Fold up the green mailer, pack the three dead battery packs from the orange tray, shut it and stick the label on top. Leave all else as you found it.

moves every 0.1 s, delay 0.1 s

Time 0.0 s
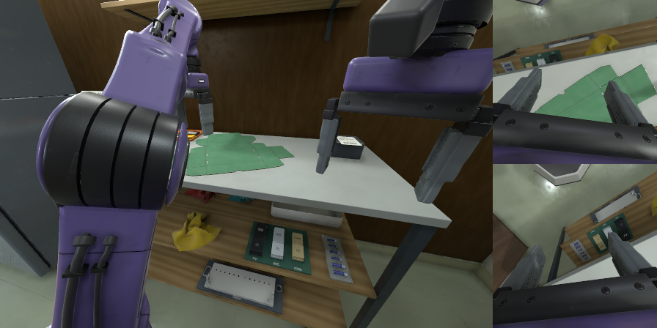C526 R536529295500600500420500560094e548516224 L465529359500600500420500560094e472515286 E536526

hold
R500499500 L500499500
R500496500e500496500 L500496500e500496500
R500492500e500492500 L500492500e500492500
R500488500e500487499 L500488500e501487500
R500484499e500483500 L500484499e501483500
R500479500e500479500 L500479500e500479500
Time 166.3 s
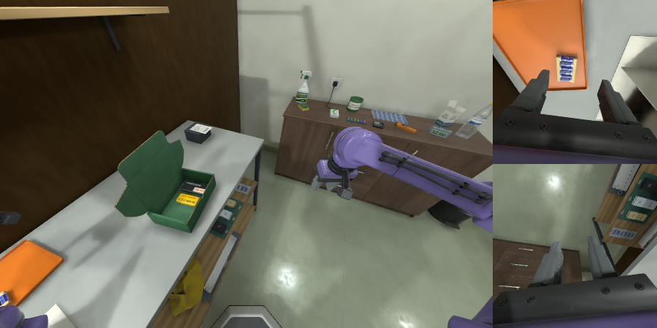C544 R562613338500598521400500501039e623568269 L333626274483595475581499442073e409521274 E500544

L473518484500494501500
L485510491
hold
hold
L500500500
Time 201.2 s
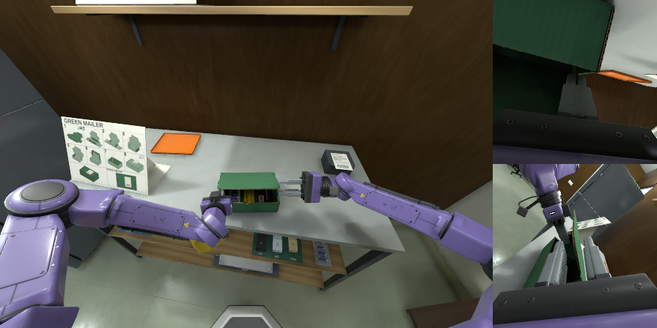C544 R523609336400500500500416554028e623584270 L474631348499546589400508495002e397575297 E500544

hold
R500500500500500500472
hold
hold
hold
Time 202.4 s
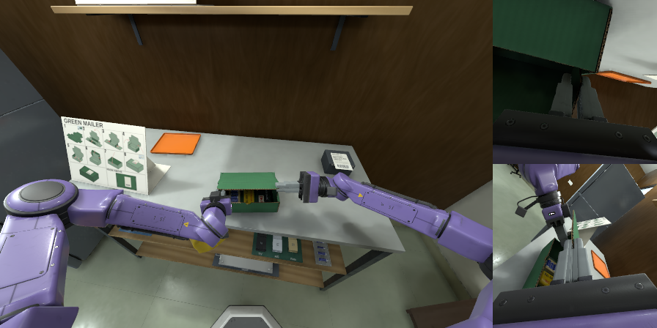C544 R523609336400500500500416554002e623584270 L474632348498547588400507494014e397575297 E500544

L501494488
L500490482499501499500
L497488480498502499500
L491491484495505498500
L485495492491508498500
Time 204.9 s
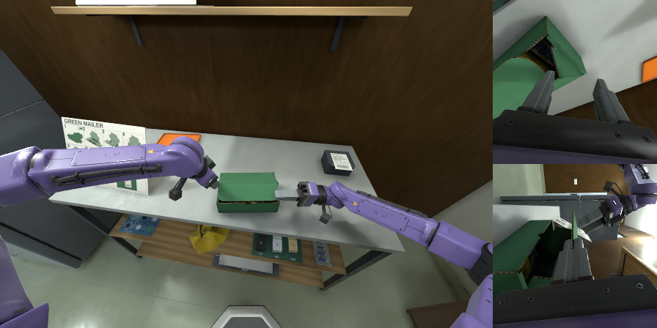C544 R523619334400499499501403476002e622592269 L469611346507589545434471569062e392548286 E500544

R500508503522500500500 L530500497496519509504e525497518
R500508504522500500500 L529500496496519509500e525498517
R500508505523501500500 L529500497496519509504e527497516
R500508505523501500500 L529500496496519510500e528497516
R500507506522501500500 L529499497496519510504e529498515
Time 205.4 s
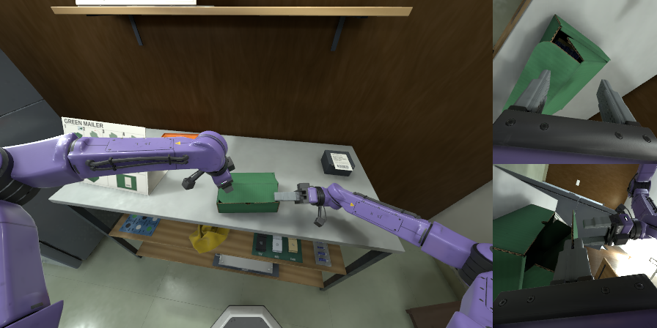C544 R523623336400499499501417444002e621595270 L483611345505593537462468587070e404547294 E500544

R500507506522500500500 L529500497496519510500
R500506506521500500500 L528502497496519509503
R500505506521501500500 L527506499496518509500
R500504506518501500500 L522515502497515507497
R500503505514501500500 L513526506498509504500e517516512
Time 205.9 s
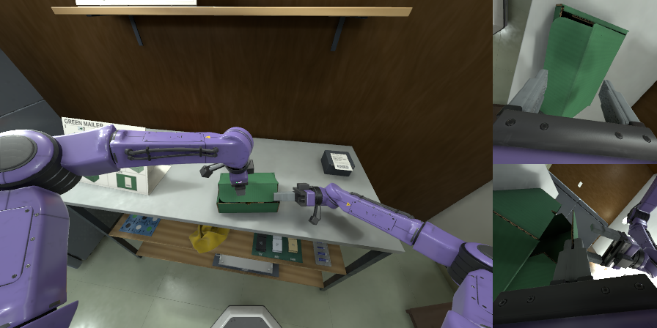C544 R523625338400499499501437422002e619597271 L494612344501595530491470595077e416547299 E500544

R500502503509500500500 L505530508500504501492e507519510
L500527508e503516507
L499517505e502510504
L500509502500500500500
hold
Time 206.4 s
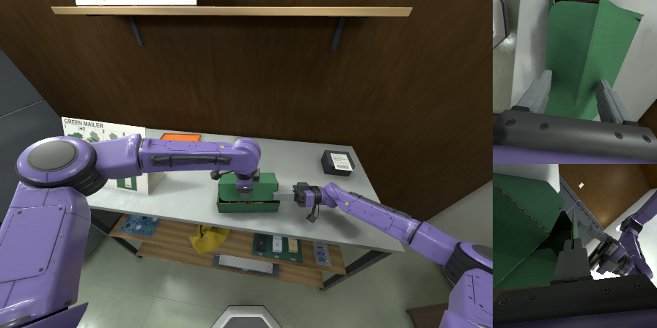C544 R523626339400500499501448415002e619598272 L498623346500596529500471596067e420553303 E500544

L500500500
hold
hold
R499500500501500500510
hold
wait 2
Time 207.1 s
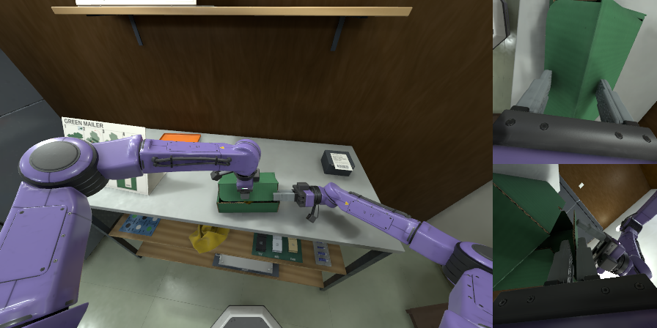C544 R523626339400500499501448414012e619598272 L498623346500596529500471596067e420553303 E500544

R505500501
R514500500
R520500501498501499500
R519501503494501498500
R514501505488501497503
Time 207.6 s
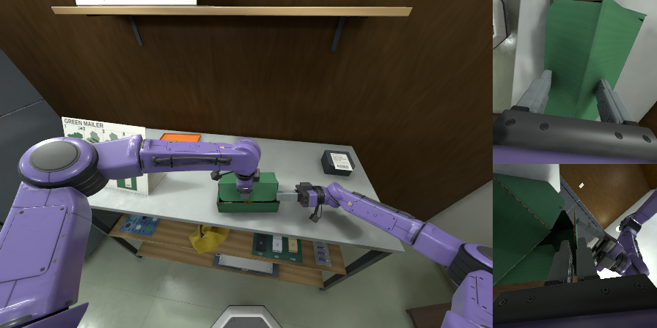C544 R527626339400500500500448415012e620597271 L498623346500596528500472596067e420553303 E500544

R508502507483502496500
R504502508480503496494
R502503508479503495500
R501503509479503495500
R501503509478502495500e498497504
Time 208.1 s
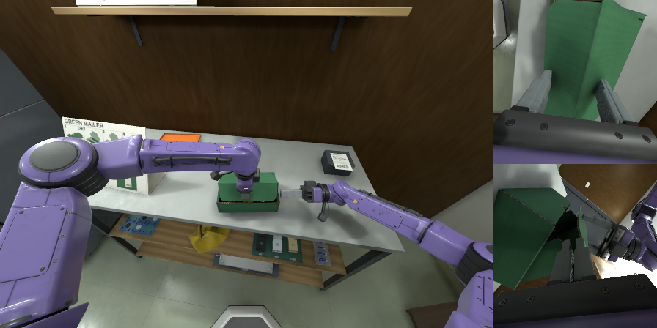C544 R531627342400507502493426433007e621593271 L498623346500596528500472596067e420553303 E500544

R501503509478502495500
R502503508478503495500
R502503508479503495503
R502503508479503495503
R502502508479503495492
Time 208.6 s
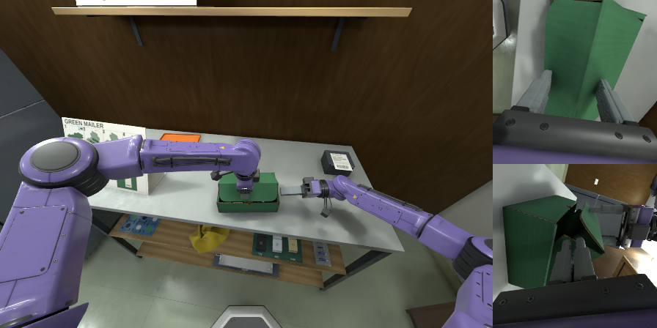C544 R532628346401515503485409462010e620591274 L498624347500596528500472596067e420553303 E500544

R501503508479503495500
R502503507479503495500
R501503507480502496500
R498506506484502497500
R492513504490501498500
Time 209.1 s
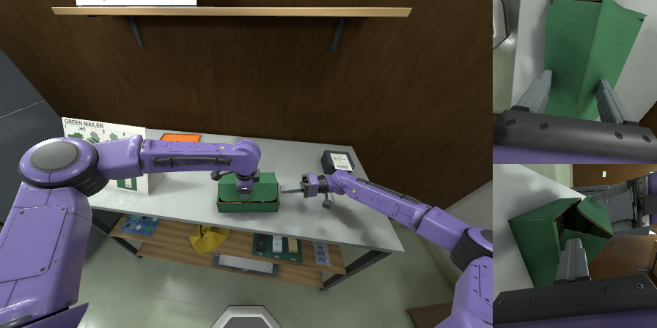C544 R532630349402522501478403491000e618589277 L498624347500596528500472596067e420553303 E500544

R490517502
R493516500499500499500
R497511500
hold
L500501502
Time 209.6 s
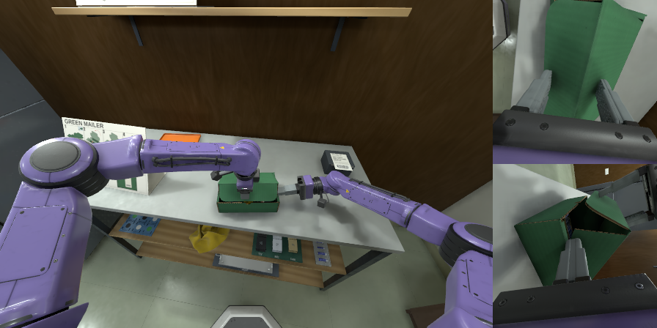C544 R530635350403524500476403499000e616590280 L498624347500596528500472596067e420553303 E500544

R500505500
hold
R500505500499500499500
hold
hold
L501501503502499500496
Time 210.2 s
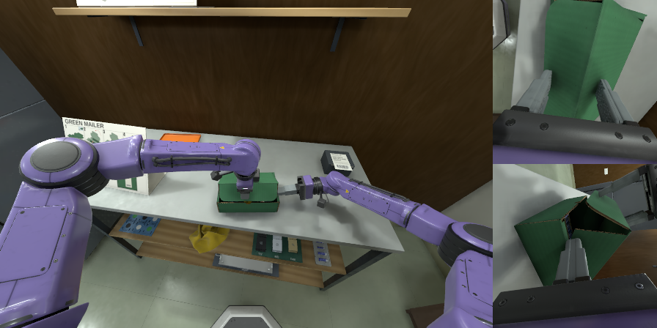C544 R530635350403523500477403500000e616590280 L498624347500596529500471596067e421553303 E500544

L501502504504499500494
L501502505506499500500
L501503504506500500494
L501503504507500500497
L501503504507500500497
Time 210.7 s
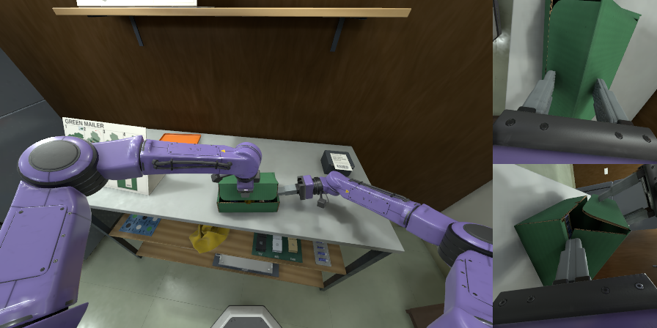C544 R530635350403523500477403500000e616590280 L498624348500594535499465594057e421553303 E500544

L501503504507500500500
L501503504507500500500
L500504503506500500497e499501500
L500505503507500500500e500503501
L500506501507500500500
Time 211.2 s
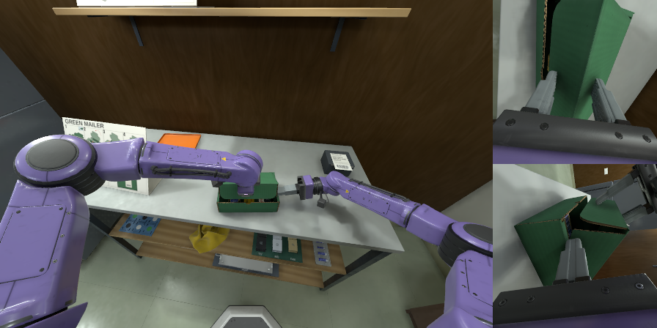C544 R530635350403523500477403500000e616590280 L498625348500589545499455589053e421552303 E500544

L500508500506500500497
L500510499
L500512498500500500500
L499511498497500500500
L500508499495500500500
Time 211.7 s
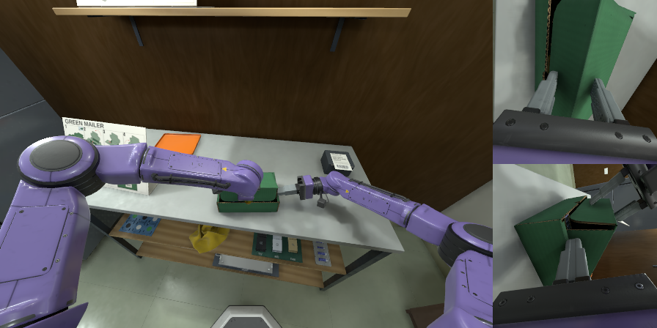C544 R530635350403523500477403500000e616590280 L498628347500587549499451587051e421553303 E500544

L500507499493500500500
L500506499493500500503
L500508498492500500500
L500508497492500500509
L500512495
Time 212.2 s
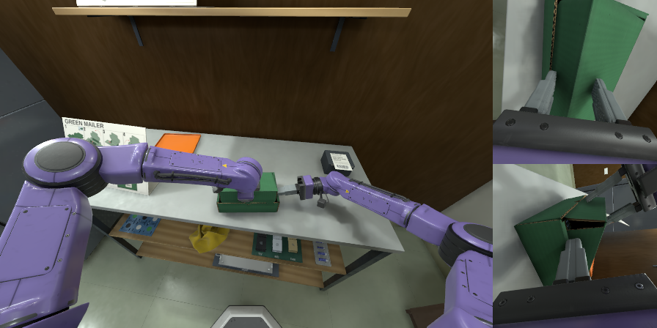C544 R530635350403523500477403500000e616590280 L498630346500591541499459591060e421554303 E500544

L500516494e500509503
L500520494501500500500
L500521495504500500503
L500518497506500500500
L500515499505500500500
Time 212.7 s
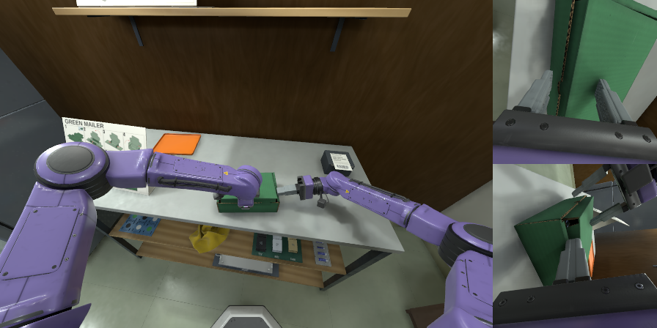C544 R530635350403523500477403500000e616590280 L498637344500591541499459591064e421557305 E500544

L500512499504500500500
L500510500504500500500
L500509501504500500500
L500508501503500500500
L500506501
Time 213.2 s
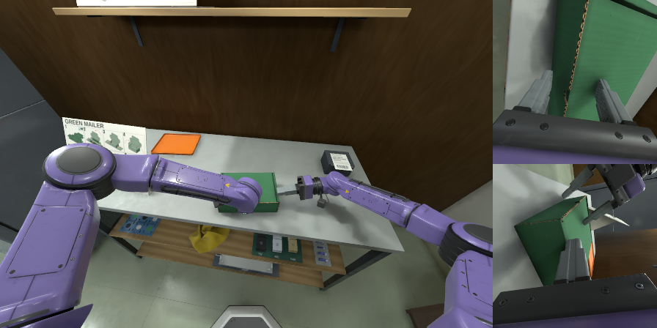C544 R530635350403523500477403500000e616590280 L498642343500588548499452588064e423558305 E500544

hold
hold
R503496501 L500494496498500500503
R508486502 L499483492497500500500e494491496
R515473502500499499500 L498468491495500500500e489485493
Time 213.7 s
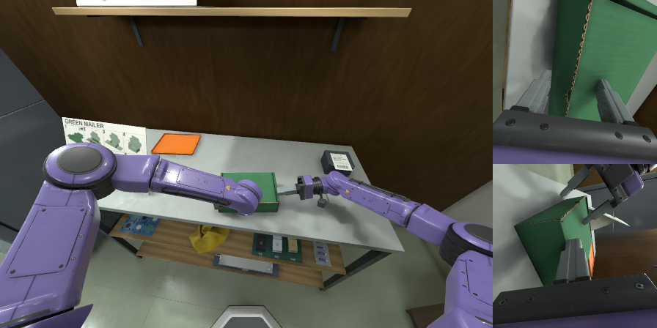C544 R530634350403524500476403500000e616590279 L498641342500587549499451587068e423557305 E500544

R518465500501499500540 L496460493492500499479e484484491
R517467499 L489464508487500498500e479493492
R513475500500500500500 L481472525482501496467
R507486501 L475480539479501495500
R503494502 L473483543478501495482
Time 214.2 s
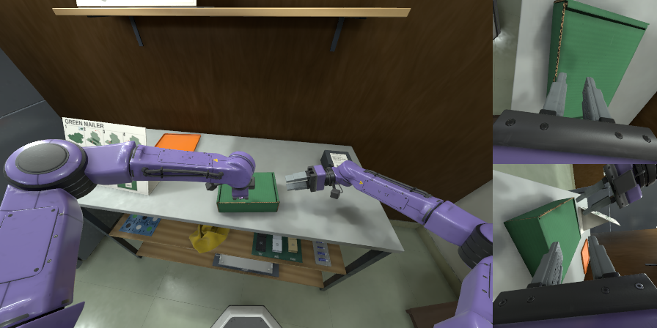C544 R537621350403524499476403500040e619585276 L493626346503595533499467595027e416553302 E500544

L475484541480501495500e499515504
L478485537482501495492e507515507
L482488529485501496500e511512507
L486491522489501497500e512507506
L492495512e508504504
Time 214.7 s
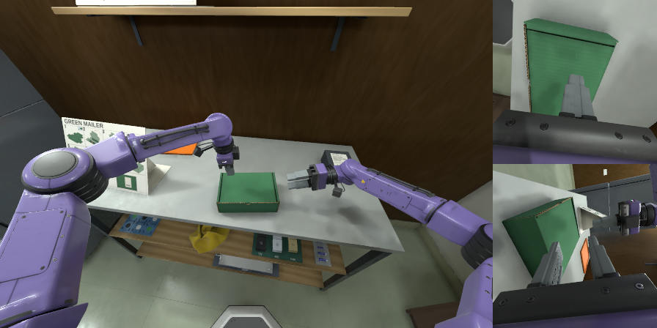C544 R537620350403524499476403500040e620584275 L483620362510599503499497600000e415559303 E500544

L497497505498500500500
hold
hold
hold
hold
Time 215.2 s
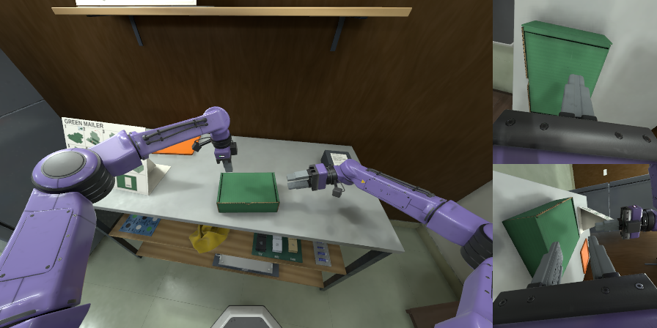C544 R537620350403524499476403500040e620584275 L482619364510599500499500600000e418560304 E500544

R502500502500501500500
R508500506500504500500
R518501512499508501500e504496495
R530502519499513502500e506490492 L500500500
R544502526499518503500e508485489
R559502532500523503500e509483487
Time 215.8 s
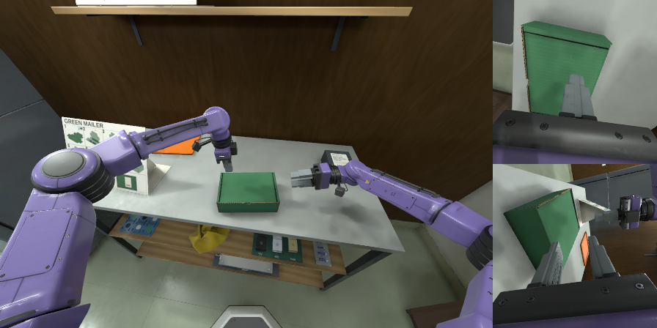C544 R543621354403523507477403503040e621582274 L482618364510599500499500600000e418560304 E500544

R572503534500528502500e510483483 Le500500500
R585504534501532501500e511483480 Le500500500
R595505529501534501500e511486478 Le500501500
R600506523502534501500e511489477 Le500501500
R600507516501533500500e509492477
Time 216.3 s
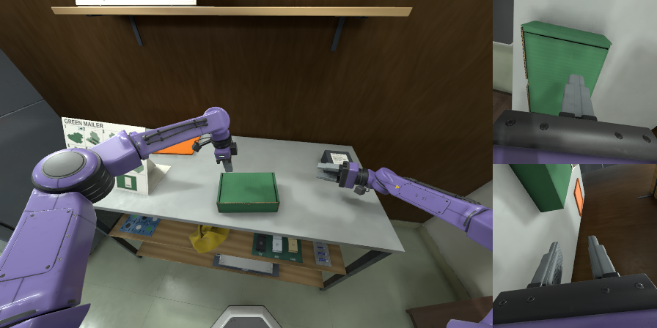C544 R576622368414520547484402511040e625575266 L482619364510599500499500600000e418560304 E500544

R594508509501531499500e508495479
R582508502500527499500e507497483
R565508498500521499500e505498485
R544506497500515500500e503498490
R524503498
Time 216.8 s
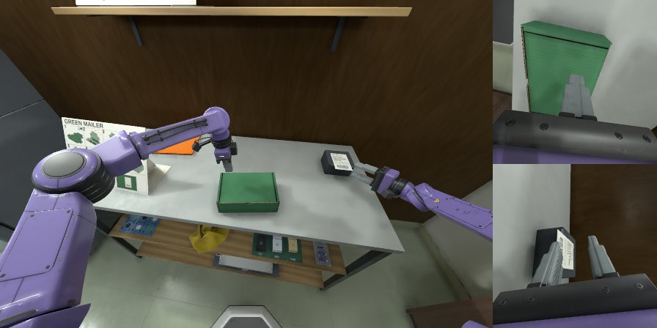C544 R618626372445519581489402516040e629573257 L482619364510599500499500600000e417560304 E500544

R509501500500504500500
hold
hold
hold
hold
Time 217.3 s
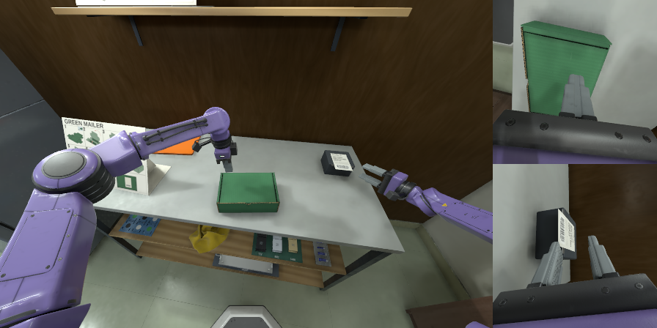C544 R622627371450519584490402517040e629573256 L482619364510599500499500600000e418561304 E500544

hold
R498509503503499502497
R495518507506499503495
R492526512508500504500
R490526516508500504496
R489519517506500504500
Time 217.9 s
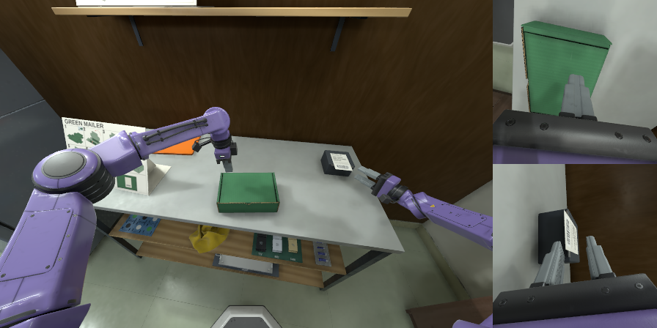C544 R620634375448510585494401508031e626578265 L482619364510599500499500600000e417561304 E500544

R489510518503500502497
R489503517
R490501516
R493501510500501500500
hold
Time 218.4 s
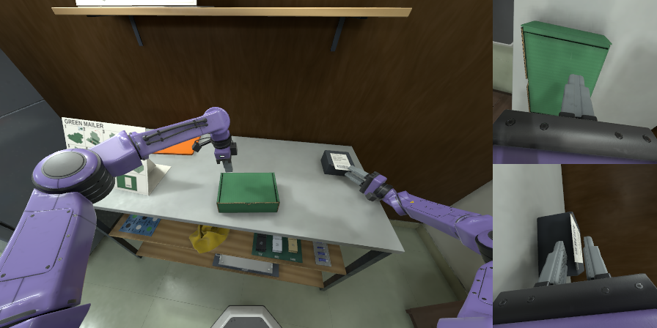C544 R615637382448507585496400506028e621582273 L482619364510599500499500600000e418561304 E500544

hold
R500499500500500500472
hold
hold
hold
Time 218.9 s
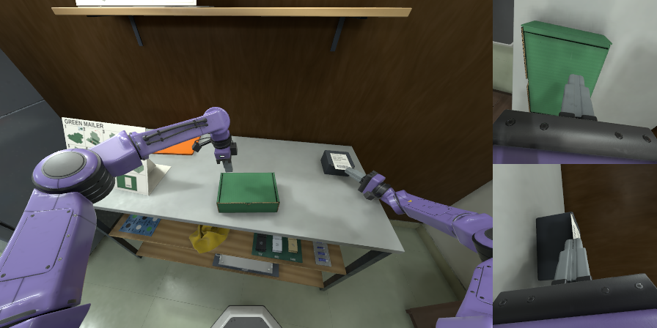C544 R615637383448507585496400506000e621582274 L482619364510599500499500600000e418561304 E500544

hold
hold
R501491498
R502480496
R501465492
R496458487
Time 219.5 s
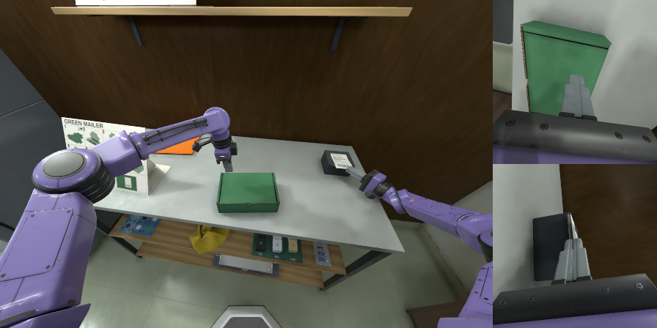C544 R615634382448507585496400506000e622580271 L482619364510599500499500600000e417561304 E500544

R478465484500499500500
R458479483500498500500
R444491483500497501500
R440497483500496501500
R440498483500496501500
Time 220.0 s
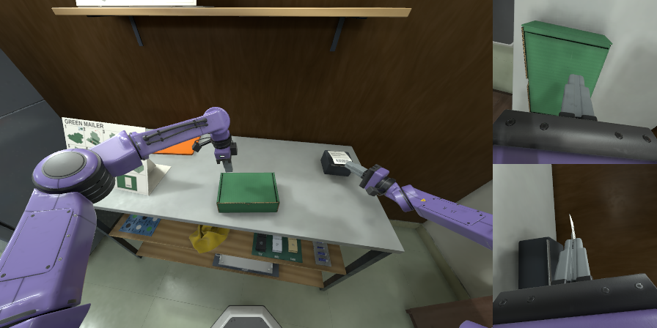C544 R604622376447507585497400506000e628573258 L482619364510599500499500600000e418561304 E500544

R440499482
R441499482500497501500
R440500481500497501500
R441500481499497501500
R441500481499497501500
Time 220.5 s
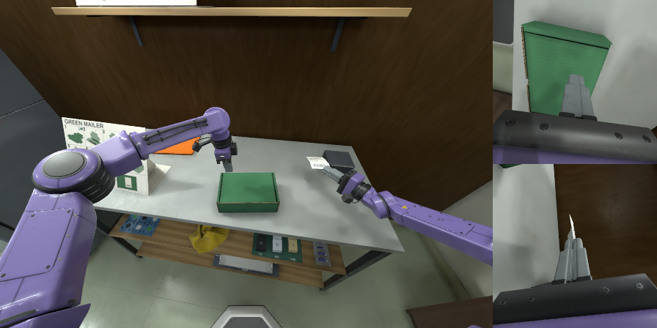C544 R574621367443506582498400506000e630575254 L482619364510599500499500600000e418561304 E500544

R441499481500497500500
R441499480500497500500
R440498479500497500500
R441499479500497501500
R441499479500497501500
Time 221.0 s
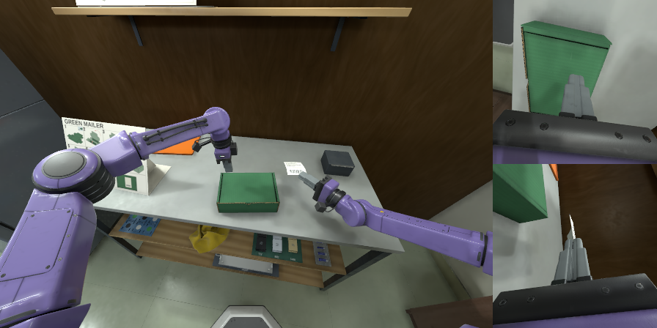C544 R550621360440506580498400506000e628576259 L482619364510599500499500600000e418561304 E500544

R442500479500497501500
R442501478500497501500
R443503478500497500500
R446506480499497500500
R451508483497498500500
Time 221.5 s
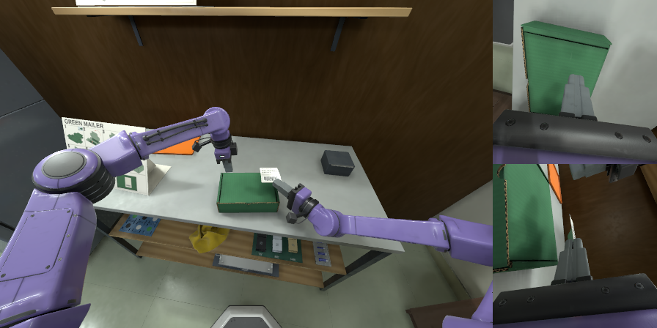C544 R523621350436505577500400506000e621575273 L482619364510599500499500600000e418561304 E500544

R466513490495499501500 L499500500
R481514497494499501500 L499501501500499500500
R494510501495500500500
hold
R501501500
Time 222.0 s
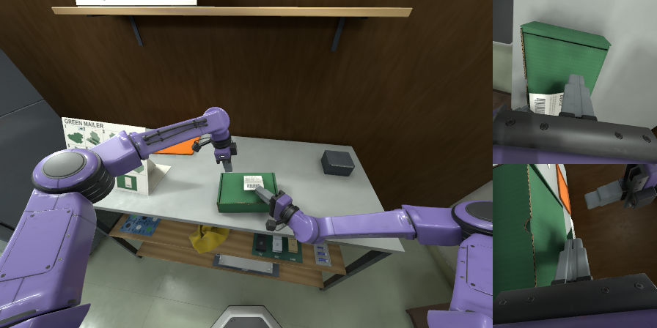C544 R509626346435510575500401513000e613576284 L482619364510599500498500600000e418561304 E500544

hold
R500500500 L499499500
hold
hold
hold
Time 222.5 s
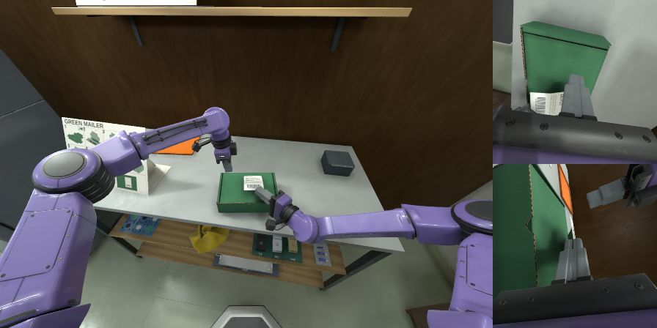C544 R509626346435511575500401514000e613576284 L482619364510599500498500600000e418561304 E500544

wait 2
R500507500 L508503501
R500515500 L518506503500501500500
R500520499500501500500 L531511505
R500520499 L540515506
R500513499 L545519507500501500500
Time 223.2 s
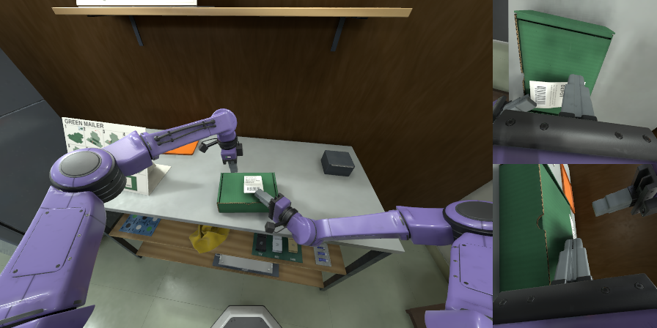C544 R509631346436510576500401513000e612578285 L489622366510599500499500600000e423561306 E500544

R500506500500501500500 L543521507e542518505
L534524506
L523526505
L513524504
L507521503
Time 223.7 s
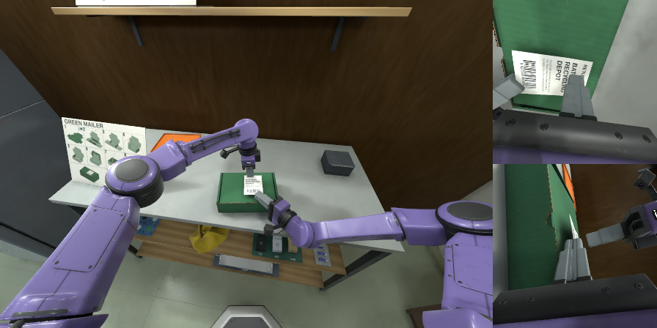C544 R509633346436510576500401514000e611580286 L504632368510600499500501600000e440569308 E500544

L503516501
R500500499500500500510 L501511500
R500499499500500500507 L500506500
hold
R501499498500500500504
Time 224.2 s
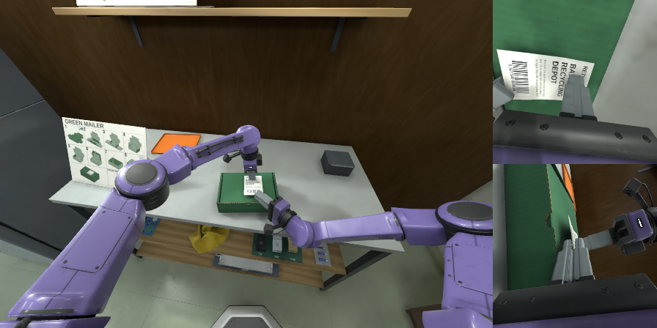C544 R509633346436510576500401513004e611580287 L506636369510599500500500600000e443572308 E500544

R503498498
R507498493
R511498488
R517496484
R521492482500500500518
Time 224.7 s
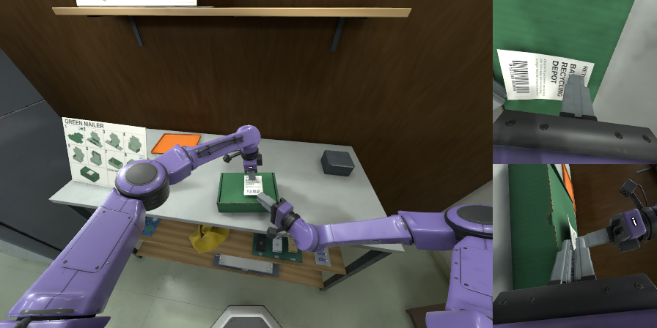C544 R512632343437510577500401513007e613580284 L506636369510599500500500600000e443572308 E500544

R525486480 L500501498
R527483480500500500535 L500498494
R524483483 L500497485
R519486487 L500498479
R510491492 L499502481e483498500
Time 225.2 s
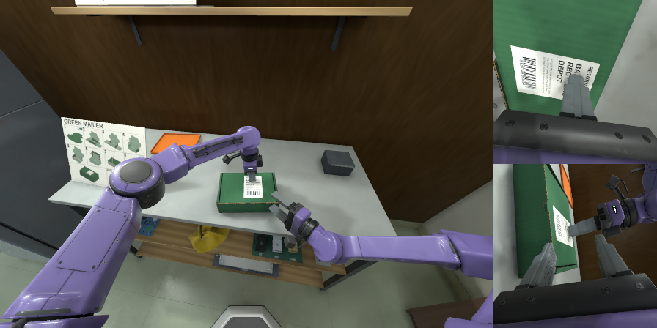C544 R523626334437511577500401514060e624576269 L506636366510599500500500600000e441570308 E500544

L499506489e489501499
L499503494e494501500
L500497494
L500497485
L500498478
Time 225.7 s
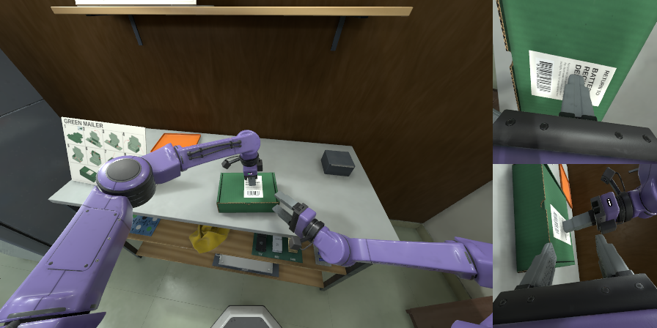C544 R525624333437510577500401513060e626576263 L505636360510599500500500600000e436569308 E500544

L499503481
L500506489
L500502494
L500497493
L500496485
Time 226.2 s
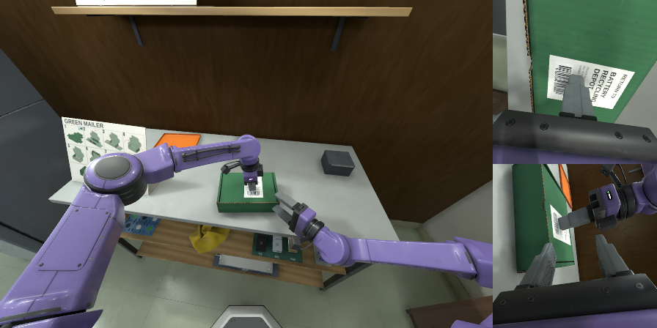C544 R525624333437510577500401513060e627576263 L505637354510599500500500600000e432566308 E500544

L500497479e488496498
L500503482
L500507489
L500507497
hold
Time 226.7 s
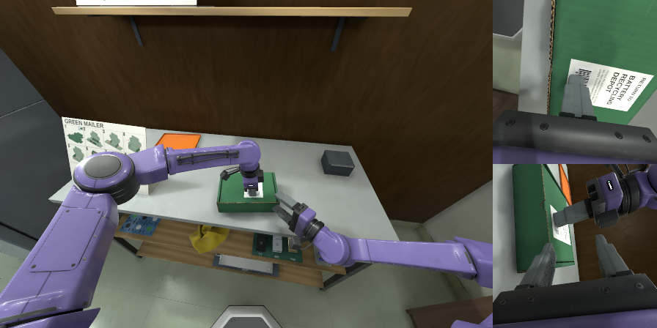C544 R525624333437510577500401513060e627576264 L505637348510599500500500600000e429565307 E500544

hold
R500500500500499500511 L500493500
R500500500500499500522 L498483500500500500511
L491473502501495500500
R500500500500500500512 L481471502501490500516
L470475502502484500500e474482491
